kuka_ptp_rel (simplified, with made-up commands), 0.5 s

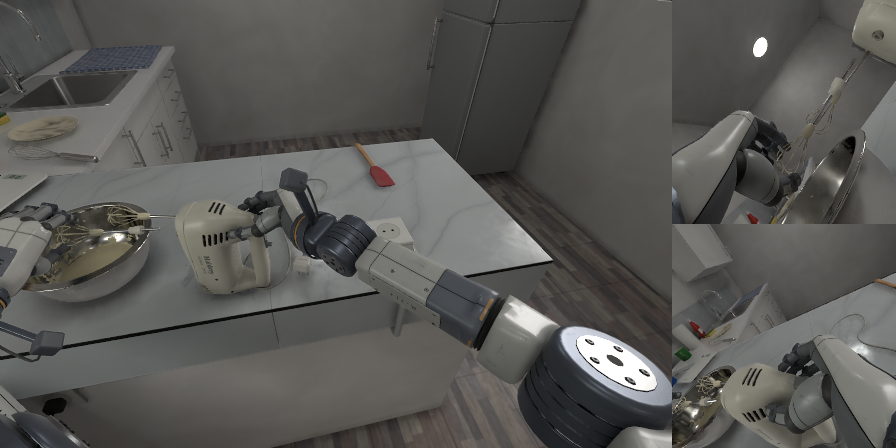R joints 74 -17 -88 60 -123 17 -89, 413 370 163, -32 85 -41, 93 37 3, 43, tips 15 19 124, 21 77 125, 4 76 125, -12 74 122, -28 72 109. L joints -3 17 87 102 81 -60 -78, 263 618 149, 66 56 -50, -60 -1 -80, 29, tips 16 -26 124, 21 -72 126, 3 -67 125, -13 -62 122, -27 -64 109. Torso joints 608. Camera 115 39 509, 68 35 -65, 46 -89 0

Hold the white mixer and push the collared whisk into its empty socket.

R: GRIP(27.7)
L: PTP_REL {A1 0.07, A2 -0.37, A3 -1.15, A4 1.10, A5 0.09, A6 -0.34, A7 -0.41}
L: GRIP(14.4)
L: SET_thumb({thumb_x -1.1, thumb_y 0.1, thumb_z 0.7})
